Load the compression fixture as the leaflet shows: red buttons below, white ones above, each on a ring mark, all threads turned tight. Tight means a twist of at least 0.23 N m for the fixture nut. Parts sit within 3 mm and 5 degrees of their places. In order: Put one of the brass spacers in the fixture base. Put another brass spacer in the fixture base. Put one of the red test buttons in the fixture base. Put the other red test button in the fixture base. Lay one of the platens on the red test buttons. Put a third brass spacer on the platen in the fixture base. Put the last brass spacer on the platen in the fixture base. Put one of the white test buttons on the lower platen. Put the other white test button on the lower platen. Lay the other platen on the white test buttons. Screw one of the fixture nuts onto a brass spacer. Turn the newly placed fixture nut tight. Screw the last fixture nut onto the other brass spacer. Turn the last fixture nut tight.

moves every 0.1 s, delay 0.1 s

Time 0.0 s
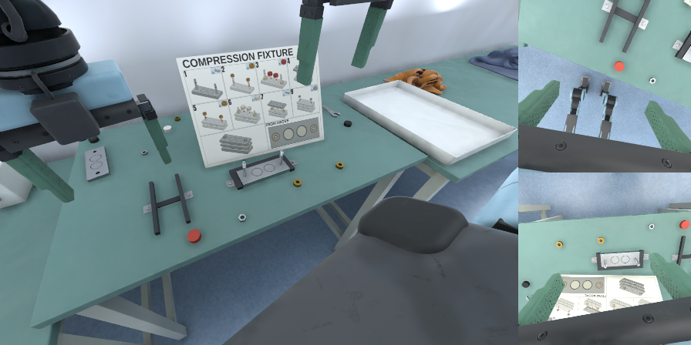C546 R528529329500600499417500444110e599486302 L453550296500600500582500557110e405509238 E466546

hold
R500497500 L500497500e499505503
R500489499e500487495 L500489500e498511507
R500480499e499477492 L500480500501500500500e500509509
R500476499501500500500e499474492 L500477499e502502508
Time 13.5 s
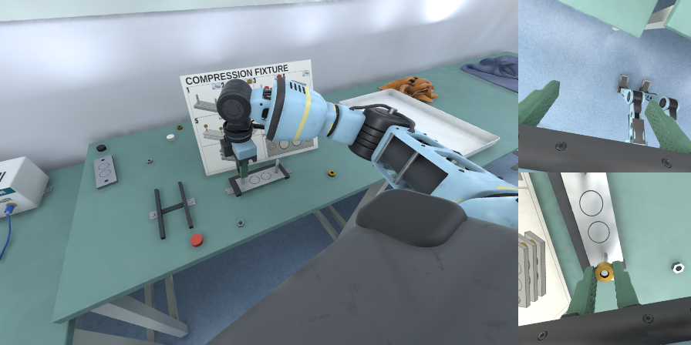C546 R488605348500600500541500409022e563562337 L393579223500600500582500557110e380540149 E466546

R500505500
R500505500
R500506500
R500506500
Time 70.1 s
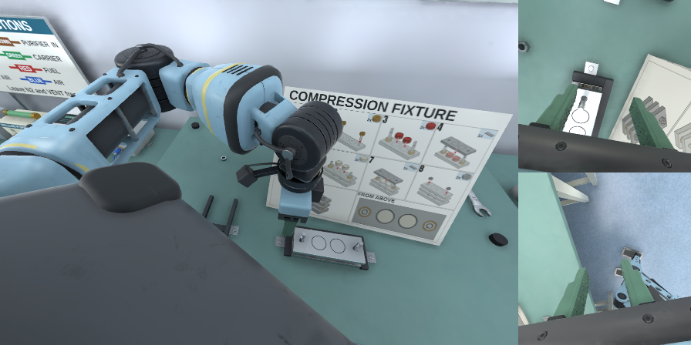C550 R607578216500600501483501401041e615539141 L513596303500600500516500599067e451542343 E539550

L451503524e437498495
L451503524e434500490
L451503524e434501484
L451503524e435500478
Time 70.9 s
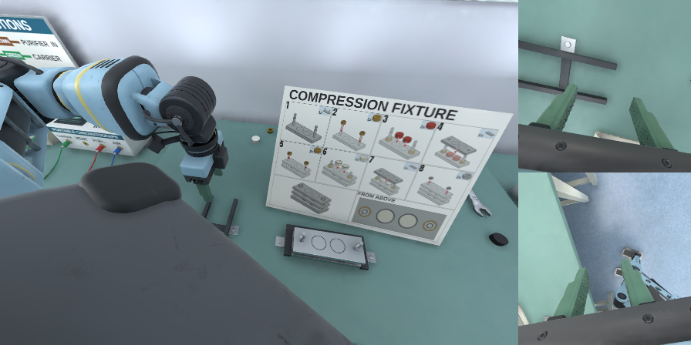C550 R607578216500600501483501401041e615539141 L467599325500600500516500599067e390542324 E539550

L456504528
L466504535
L487504541
L513503543
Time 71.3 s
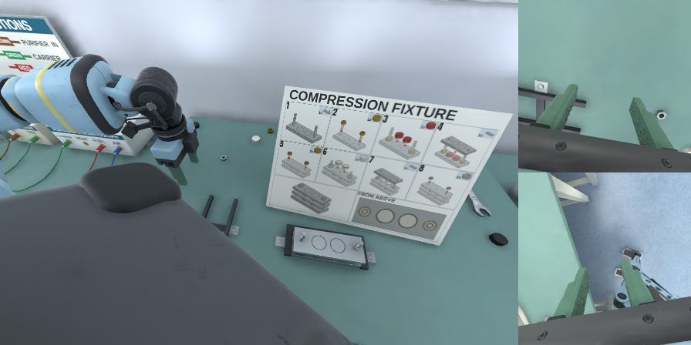C550 R607578216500600501483501401041e615539141 L453600340500600500516500599067e380542315 E539550

L532503541
L539503540e539500535
L541503539e542499532
L541502539e544499529
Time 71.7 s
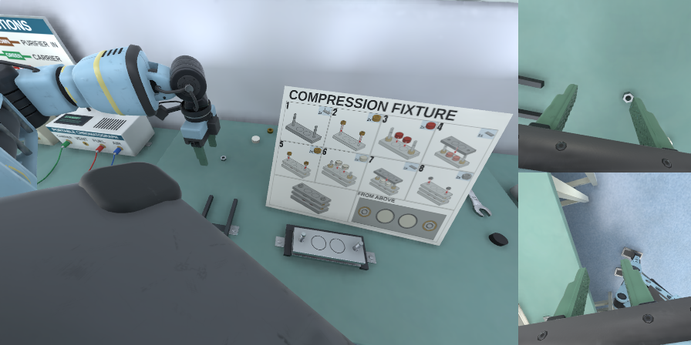C550 R607578216500600500483501401041e615539141 L468602358500600500516501599067e396543329 E539550

L541503538
L542502539
L542502539
L541502538501500499500
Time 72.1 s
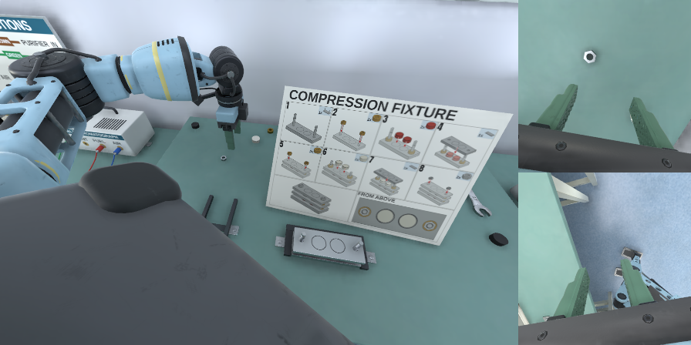C550 R607578216500600500483500401041e615539141 L485603375499600499516501599067e417544339 E539550

L541502538
L542503539
L539505535
L533507530
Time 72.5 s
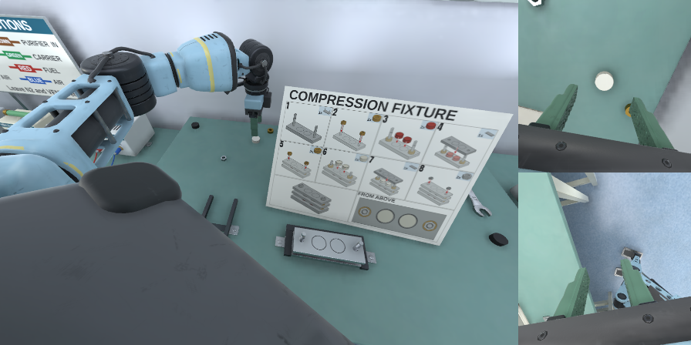C550 R607578216500600500483500401041e615539141 L501605391500600499516501599067e441545343 E539550

L528509526
L520512517
L512515509
L505511504
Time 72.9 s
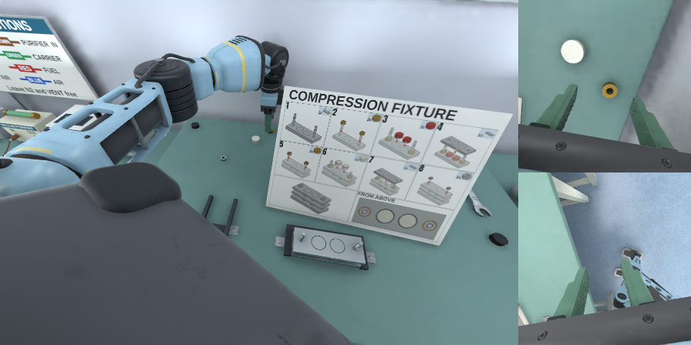C550 R607578216500600500483500401041e615539141 L510610399500600500516500599067e458548342 E539550

hold
hold
hold
hold
hold
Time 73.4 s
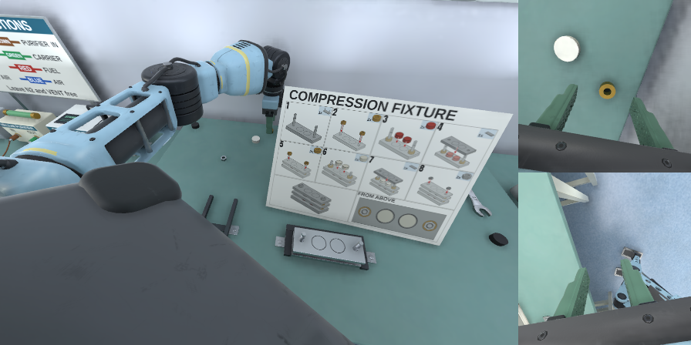C550 R607578216500600500483501401041e615539141 L510611399500600500516500599067e459549342 E539550

L501507502500499500469
L501514503
L501517502
L500514501
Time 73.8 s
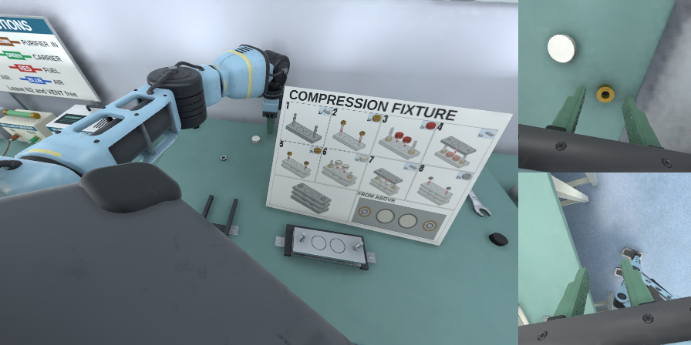C550 R607578216500600500483500401041e615539141 L510615400500600500515500599036e462551341 E539550

L500507500
hold
hold
L500500500500500500463
hold
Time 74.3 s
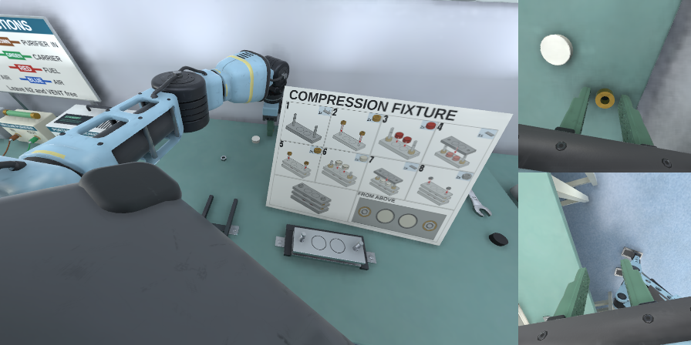C550 R607578216500600500483501401041e615539141 L510617400500600500515500599036e462552341 E539550

hold
hold
hold
hold
L500494500
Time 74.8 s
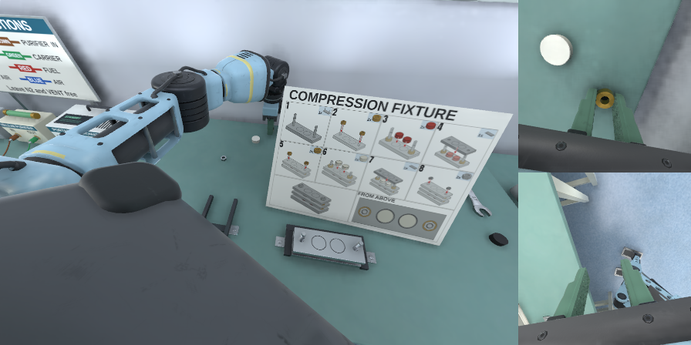C550 R607578216500600500483500401041e615539141 L510617400500600500515500599021e462552341 E539550

L499482500
L494474496
L487473488
L479477481e454485506
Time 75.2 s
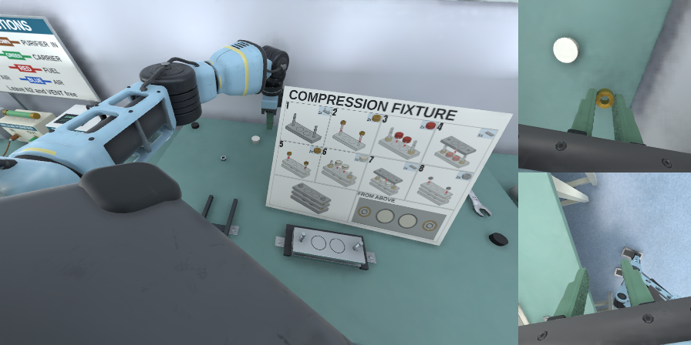C550 R607578216500600501483501401041e615539141 L508608398500600501515499599021e454547343 E539550

L472484475
L465492469
L461497465
L460497464
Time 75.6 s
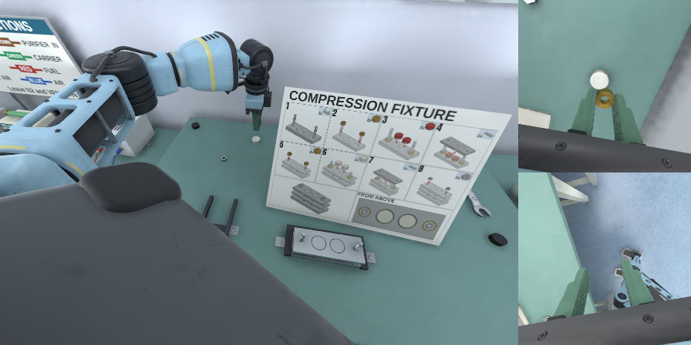C550 R607578216500600500483500401041e615539141 L494604386500600501515499599021e429544342 E539550

L460498464
L460498464
L460498464
L460498464
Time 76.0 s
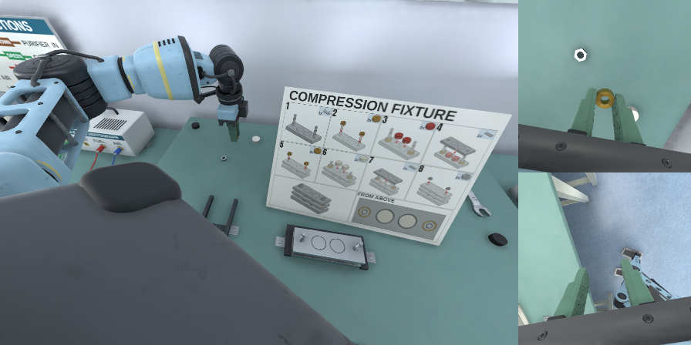C550 R607578216500600501483501401041e615539141 L476602370500600501515499599021e407544335 E539550

L460498464
L460497464
L466497461499501501500
L475497457
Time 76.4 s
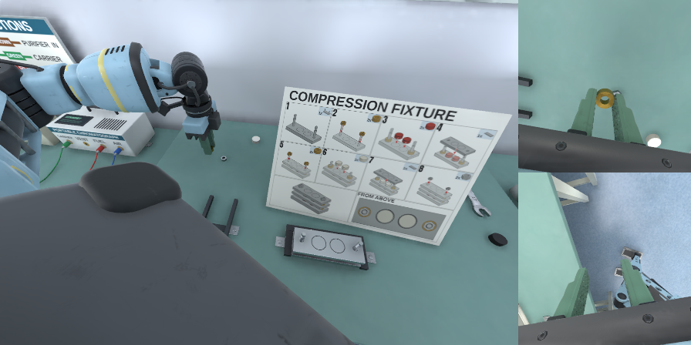C550 R607578216500600501483501401041e615539141 L460601354500600501516499599021e389543324 E539550

L497497457
L521497459
L536498463499500500500
L541498466e532498526
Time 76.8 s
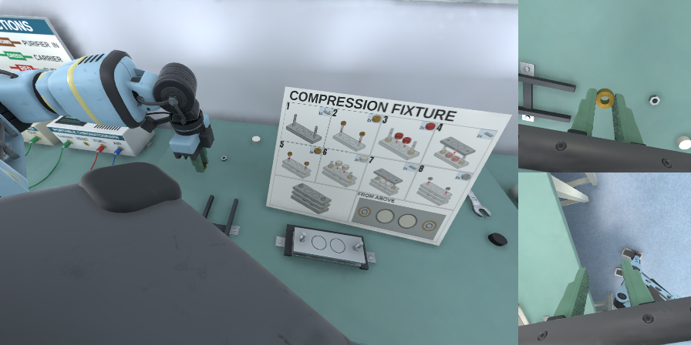C550 R607578216500600500483500401041e615539141 L466600336500600501516500599021e390543325 E539550

L541497467
L541496468
L542497467
L542497467
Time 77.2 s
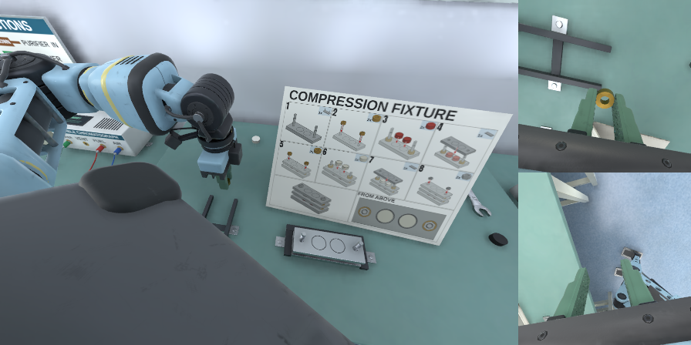C550 R607578216500600500483500401041e615539141 L484598322500600500516500599021e409542336 E539550

L542497467e557498519
L542497468e559496515
L541497468e560497510
L541498468e561499505
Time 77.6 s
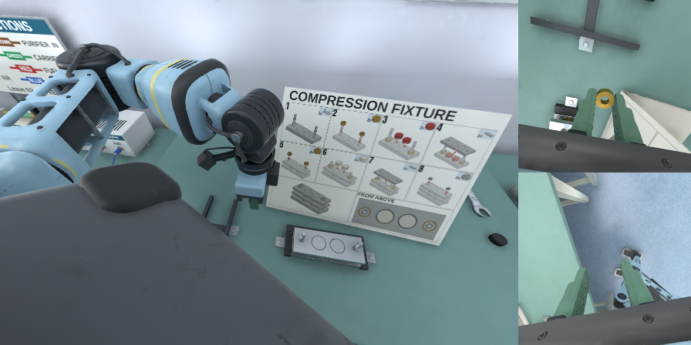C550 R607578216500600500483500401041e615539141 L500597309500600500516500599021e428541342 E539550

L540497469e557498501
L536498471
L527501478
L517505487
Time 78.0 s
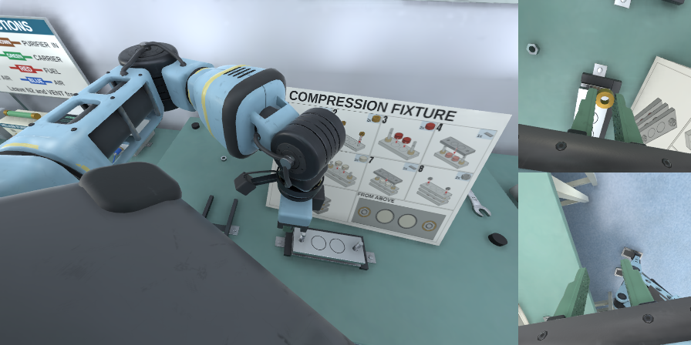C550 R607578216500600500483500401041e615539141 L518597296500600500516500599021e457541342 E539550

L508504494
L503502498
hold
hold
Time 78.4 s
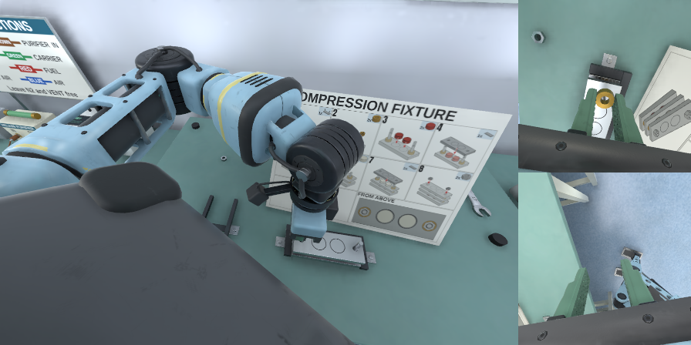C550 R607578216500600500483501401041e615539141 L521598294500600500516500599021e460542342 E539550

hold
L501501500
L503502499
L504502499
L504502499
L504502499
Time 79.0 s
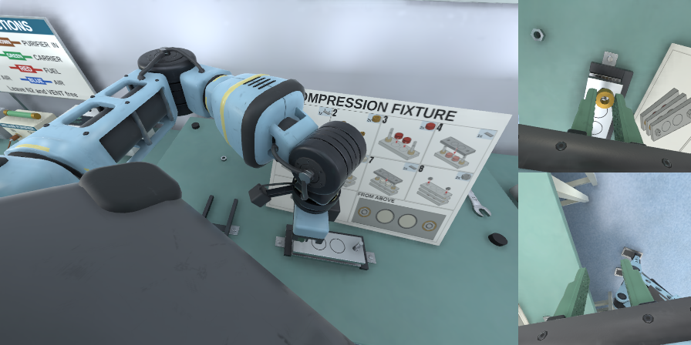C550 R607578216500600500483501401041e615539141 L522599294500600500516500599021e462543341 E539550

L504502499
L504502499
L504503499
L503503500
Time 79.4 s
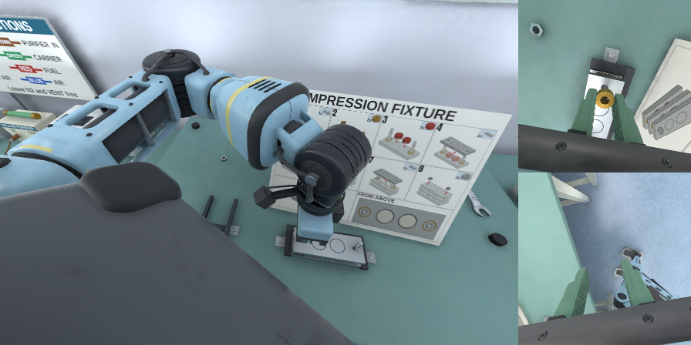C550 R607578216500600500483500401041e615539141 L524600293500600500516500599021e463544341 E539550

L502504500
L500505500
L500505500
L500505500
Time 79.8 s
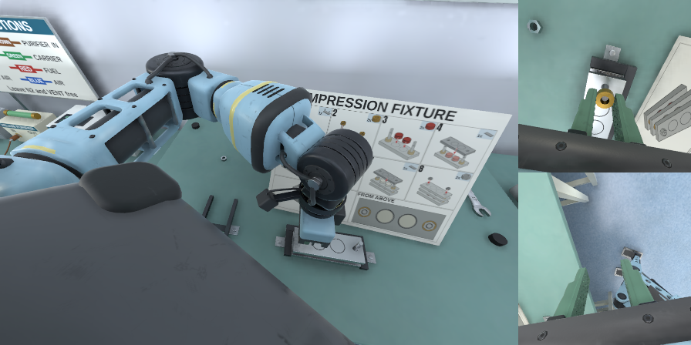C550 R607578216500600500483500401041e615539141 L524602293500600500516500599021e464545341 E539550

L500505500
L500505500
L500505500
L500506500
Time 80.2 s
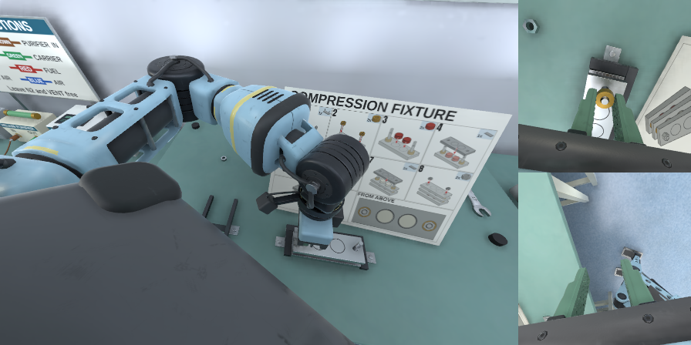C550 R607578216500600500483501401041e615539141 L524604293500600500516500599021e464546341 E539550

L500505500
L500505500
L500505500
L500505500
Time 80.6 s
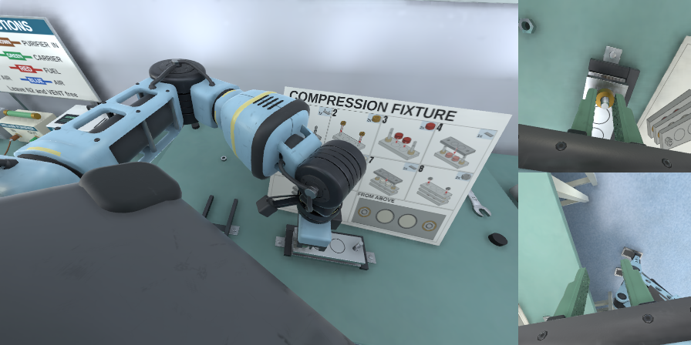C550 R607578216500600500483501401041e615539141 L524606293500600500516500599021e464548341 E539550

L500505500
L500505500
L500505500
hold
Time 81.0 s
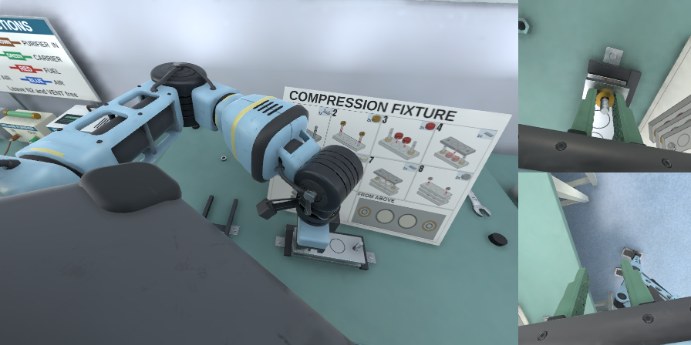C550 R607578216500600500483500401041e615539141 L524608293500600500516500599021e464549341 E539550

L500501500
hold
hold
L500501500500500500516
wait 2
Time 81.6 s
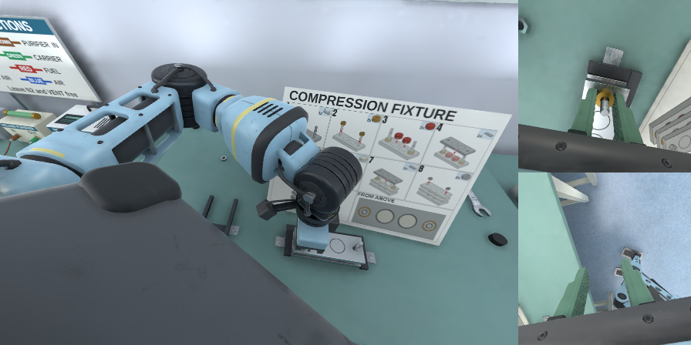C550 R607578216500600500483500401041e615539141 L524609293500600500516500599032e464549341 E539550

hold
L500496500
L500485500
L495475503499500498500e492483502
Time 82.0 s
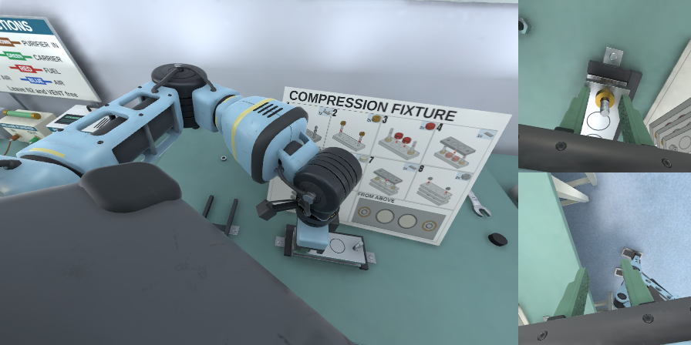C550 R607578216500600500483500401041e615539141 L524607293500600500516500599037e464547341 E539550

L484471512499499495500
L472476522499497491500
L462488528498496488500
L458499532498496486500
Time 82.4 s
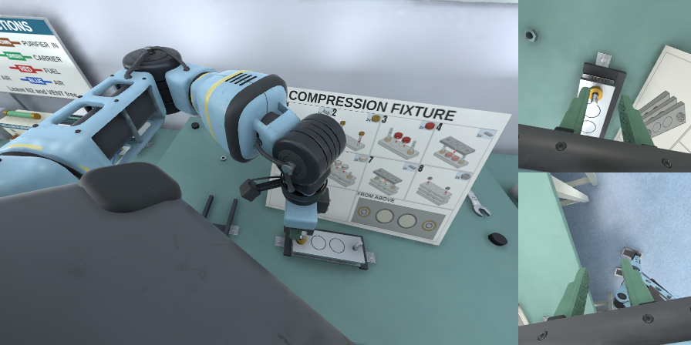C550 R607578216500600501483501401041e615539141 L518597298508600499514500599037e450543343 E539550

L458503532498497486500
L458504532498497486500
L461504537499496486500
L467504543499495485500
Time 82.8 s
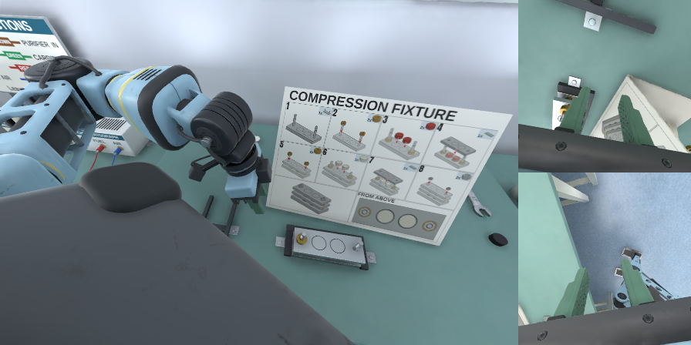C550 R607578216500600501483501401041e615539141 L497598314532595497508500600037e400545332 E539550

L483504551499496485500
L500504557500496485500
L513503560500496484500
L519502559500496484500
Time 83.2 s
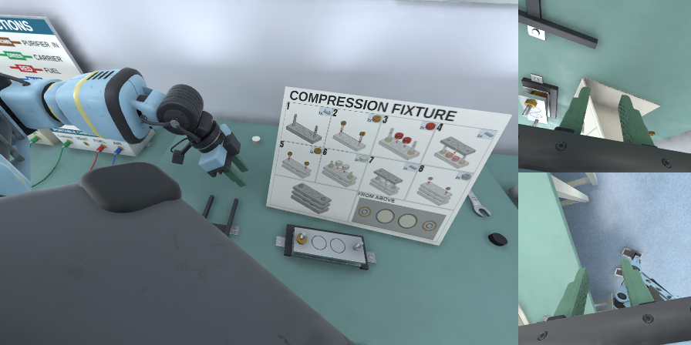C550 R607578216500600501483501401041e615539141 L492600337553585499502500600037e388545323 E539550

L521502558500496485500e513505511
L522502559500496485500e518505514
L523502559501496484500
L523503557501495484500
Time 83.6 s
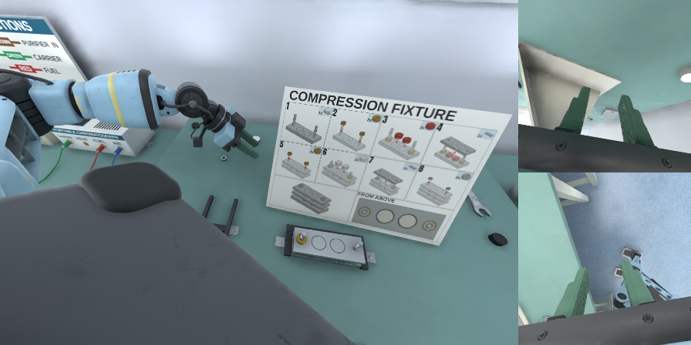C550 R607578217500600501483501401041e615539141 L501601363571570502496500600037e395548328 E539550

L526506550501496486500
L531509540501497488500
L538509521501498493500
L543507505500499497500
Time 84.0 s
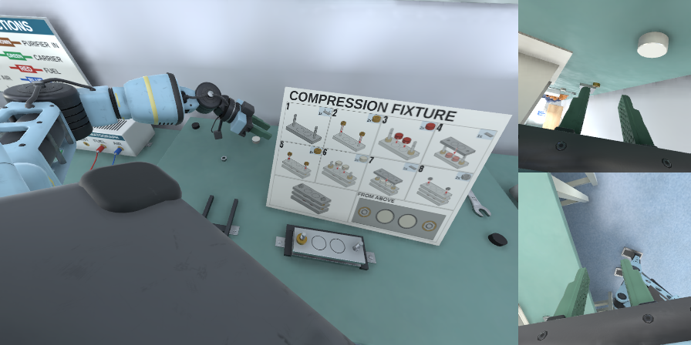C550 R607578216500600500483500401041e615539141 L512604383583556508491500600037e408556334 E539550

L543505497e533504513
L538505496
L535504498
L535504499
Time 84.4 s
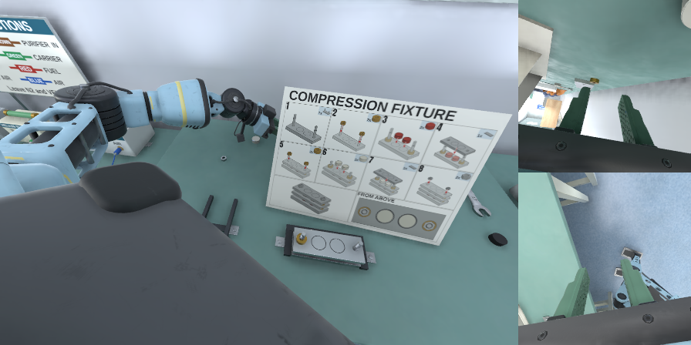C550 R607578216500600500483500401041e615539141 L527606383584554508491500600037e418557338 E539550

L535505498
L535505498
L535505498
L534504499
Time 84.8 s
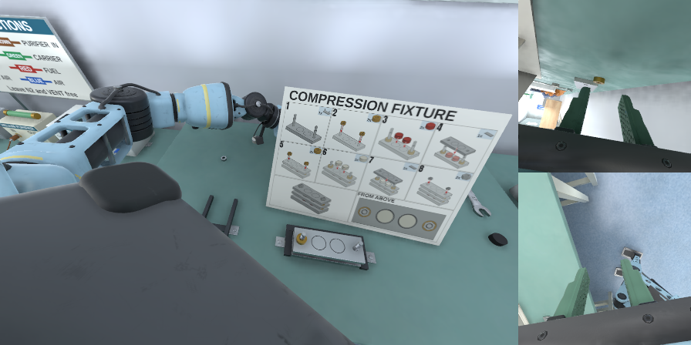C550 R607578216500600500483500401041e615539141 L545608382584554508491500600037e435560341 E539550

L534505499
L533505499
L527504499
L520503500
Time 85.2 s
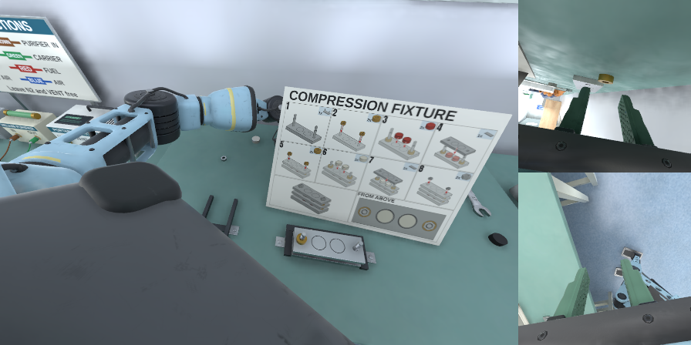C550 R607578216500600500483500401041e615539141 L559610382584554508491500600037e449562341 E539550

L510502500
hold
L500500500
hold
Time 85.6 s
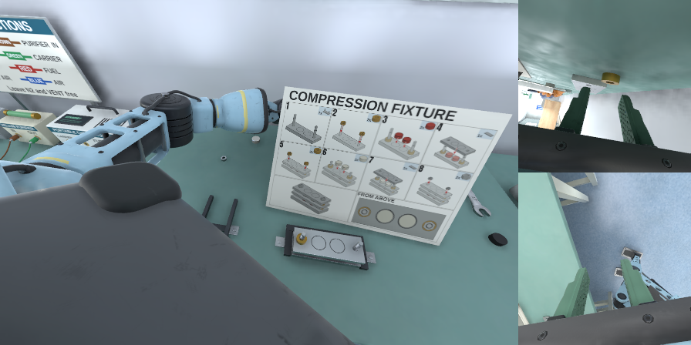C550 R607578216500600500483501401041e615539141 L563611382584554508490500600037e452563340 E539550

hold
L501501501
L501503501
L500505501
L500505502
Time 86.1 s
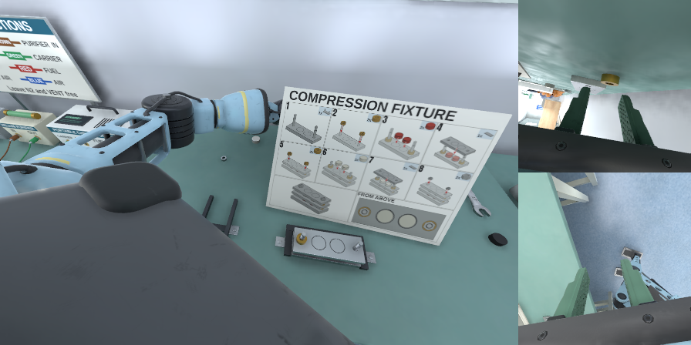C550 R607578216500600500483500401041e615539141 L563612382584554508491500600037e452563340 E539550

L500505502
L500505500
L500505500
L500505500
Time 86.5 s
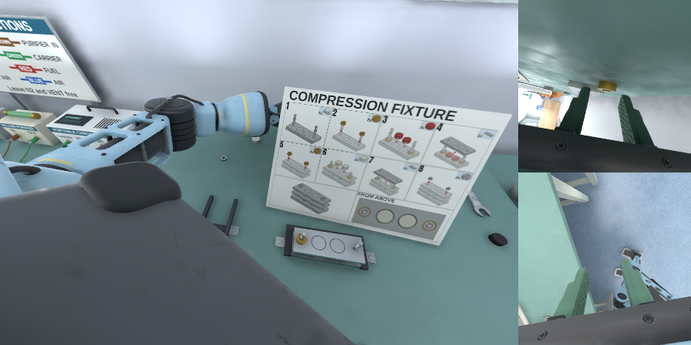C550 R607578216500600500483501401041e615539141 L563614382584554508491500600037e453565340 E539550

L500505500
L500505500
L501505500
L501505500
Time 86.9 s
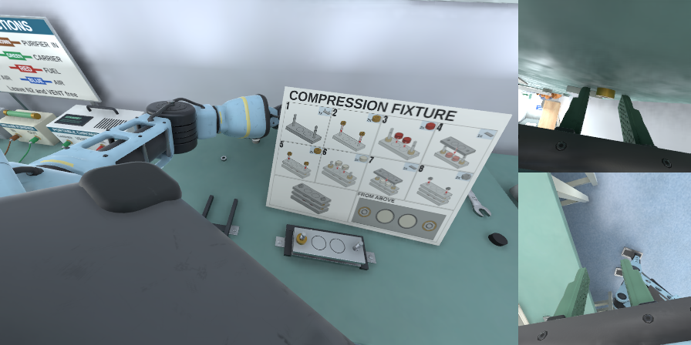C550 R607578216500600500483501401041e615539141 L563616383584554508490500600037e454566339 E539550

hold
L500500500
hold
hold
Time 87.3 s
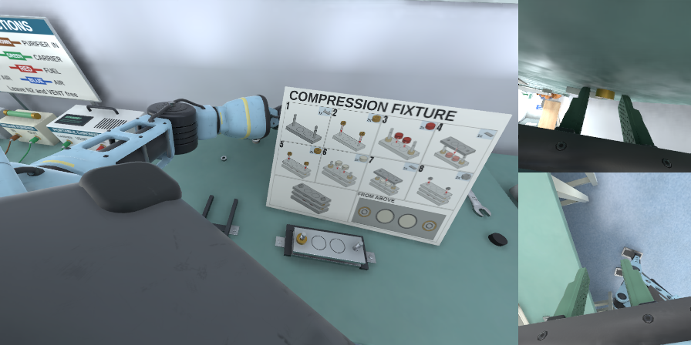C550 R607578216500600500483500401041e615539141 L563616383584554508490500600037e454566339 E539550

hold
hold
hold
L500500500500500500463
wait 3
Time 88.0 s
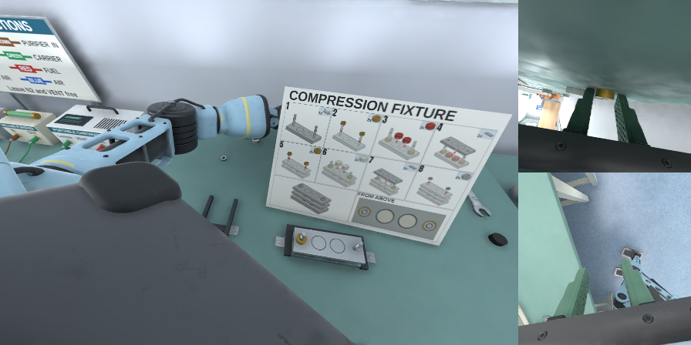C550 R607578216500600500483501401041e615539141 L563616383584554508490500600021e454566339 E539550

hold
Le499505498
Le499511496
Le499514495
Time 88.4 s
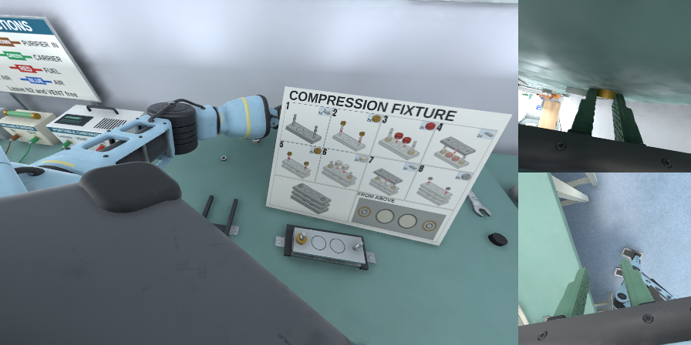C550 R607578216500600501483501401041e615539141 L563616383584554508490500600021e454569338 E539550

Le500515495
Le500515494
Le501515494
Le502515493
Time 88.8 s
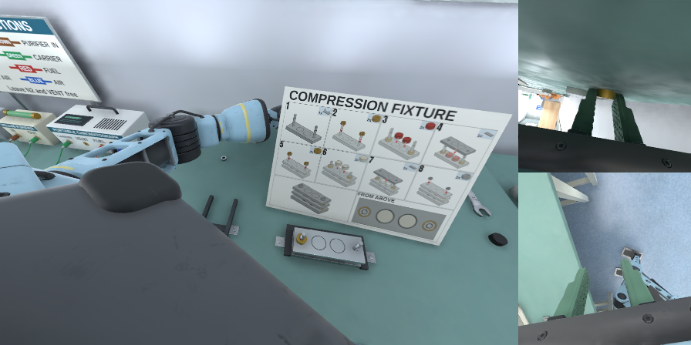C550 R607578216500600500483501401041e615539141 L563616383584554508491500600021e454575336 E539550

Le503515492
Le504515492
Le504515491
Le505514491
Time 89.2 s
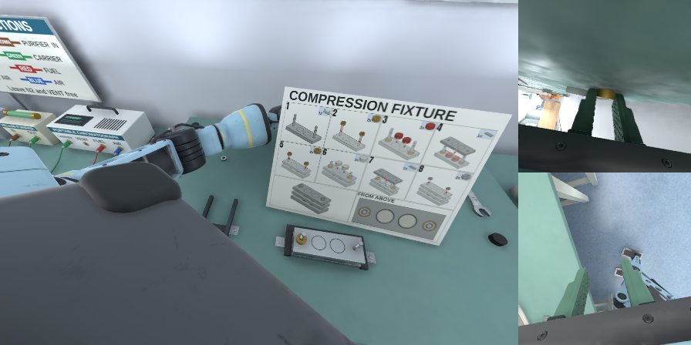C550 R607578216500600500483500401041e615539141 L563616382584554508491500600021e455582332 E539550

Le507514490
Le507514490
L500500501e508514489
Le509513489
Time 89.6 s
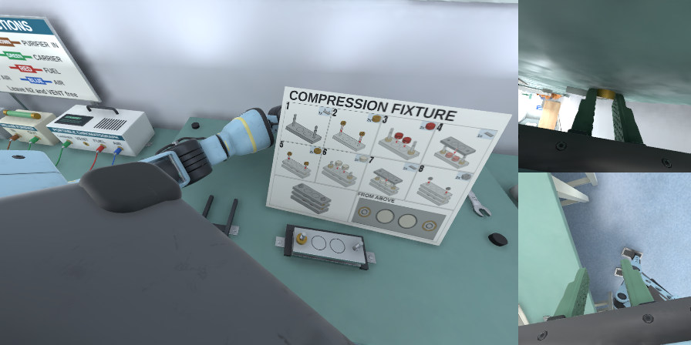C550 R607578216500600500483500401041e615539141 L563616382584554508491500600021e459588328 E539550

L500498500e508509491
L500495500
L498492500
L494488500
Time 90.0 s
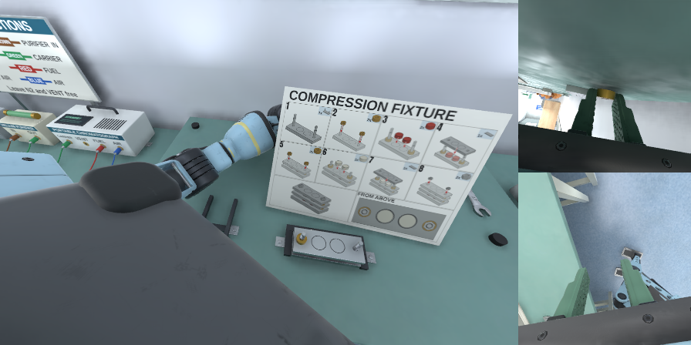C550 R607578216500600500483501401041e615539141 L563615383584554508491500600021e460590326 E539550

L485487499
L474489499
L467492499500500499500
L465493500
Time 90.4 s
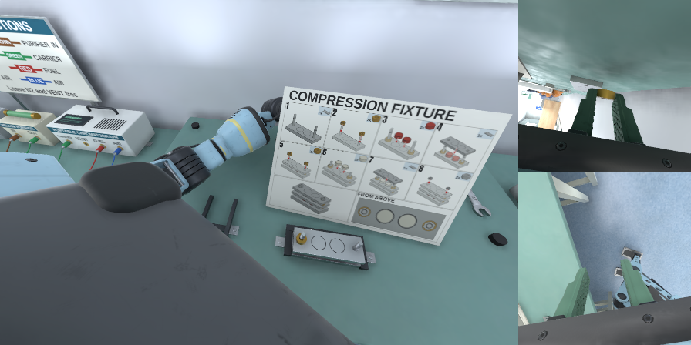C550 R607578216500600501483501401041e615539141 L555610382583554508490500600021e450591327 E539550

L465494501
L465495501
L464495501
L464495501
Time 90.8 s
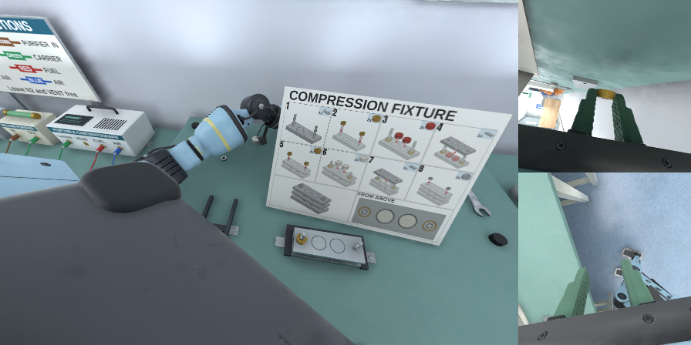C550 R607578216500600501483501401041e615539141 L539607382584554508490500600021e435592327 E539550

L465495501
L465496501e473500494
L464496501
L462495501
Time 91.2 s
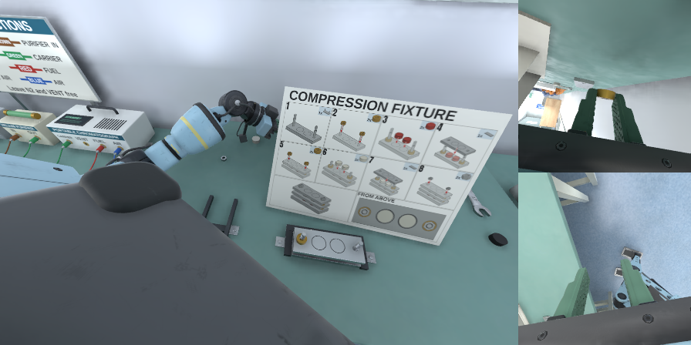C550 R607578216500600501483501401041e615539141 L523605383584554508490500600021e423591324 E539550

L470493500
L488491498
L511492496
L535496495
